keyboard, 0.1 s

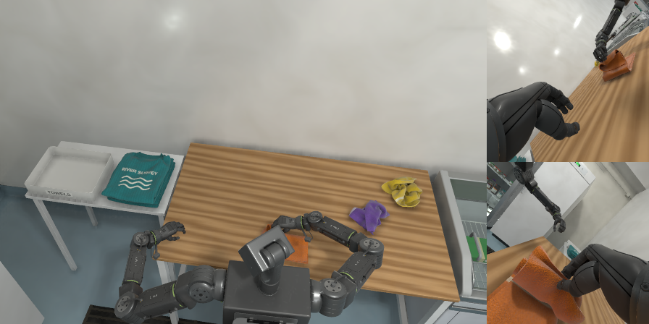R 193 1539 1046, -50 86 7, -85 -51 11, 5, tips 13 27 105, 18 45 106, 7 45 107, -11 38 102, -23 40 92. L -232 1525 1011, 46 82 35, -65 58 -50, 24, tips 12 -21 104, 18 -58 105, 3 -58 105, -11 -58 102, -23 -60 92. Base. Camera 1651, 2 72 69, 100 -3 0

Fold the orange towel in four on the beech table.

R> d6 f5 s1 j2 x5
